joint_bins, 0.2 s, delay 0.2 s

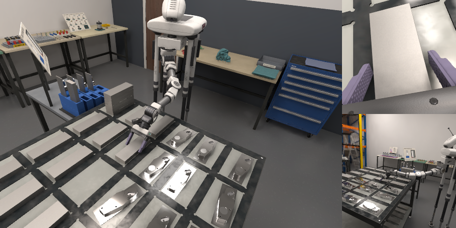R joints -32 74 68 45 111 49 9, 1067 97 23, 68 -18 -71, -26 -97 0, 88. Torso joints 676. Base. Camera 1751 502 820, -78 -23 -58, -32 94 6

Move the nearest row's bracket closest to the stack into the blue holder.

108 124 130 164 135 138 114 204 128 128 128 128
